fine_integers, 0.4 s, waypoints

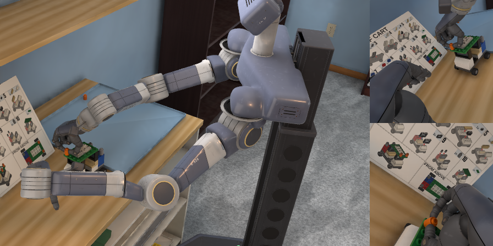R 598 98 120, 1 -2 -100, 93 -37 2, 4, tips 17 33 106, 18 59 108, 7 45 62, -10 43 56, -22 42 51. L 583 337 170, -11 -34 -94, -50 83 -24, 96, tips 15 12 123, 21 -106 124, 4 -106 125, -13 -107 122, -28 -104 102. Base. Camera 258 1388 1098, -1 -85 -53, -99 -5 11
59765,9825,11957,25777,17469,-32,375,1731,3306,10622,1812,5880,10835,676,4480,6225,-1005,4304,5585,-2174,4165,5115,58323,33675,17017,7269,-28216,4473,9600,1507,1199,12309,2109,-10567,12423,400,-10620,12530,-1253,-10690,12154,-2813,-10437,10222,0,0,0

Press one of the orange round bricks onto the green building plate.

59749,9848,11943,25752,17573,-74,340,1731,3205,10624,1814,5982,10836,678,4482,6216,-1018,4334,5560,-2110,4088,5138,58304,33708,16999,7326,-28222,4422,9600,1507,1199,12309,2109,-10567,12423,400,-10620,12530,-1253,-10690,12154,-2813,-10437,10222,-3,-2,-4
